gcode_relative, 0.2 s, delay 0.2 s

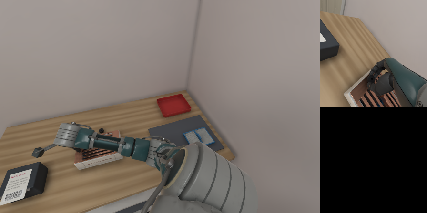R 587 -240 84, -1 -1 -100, 90 -43 -1, 18, tips 16 29 125, 24 63 125, 6 61 125, -10 40 61, -21 40 55. Base. Head -64 44. Camera 87 -78 693, 31 -65 -69, -90 -43 0

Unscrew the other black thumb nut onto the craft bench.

G91 G1 X-0.5 Y-0.3 Z-0.1 A-0.1 B0.1 C22.6 S2.9
M100 (thumb) -0.3 1.3 0.1
M100 (index) 0.0 -1.3 -0.5
M100 (ring) 0.1 0.7 -1.4
M100 (little) -0.3 0.8 -1.3
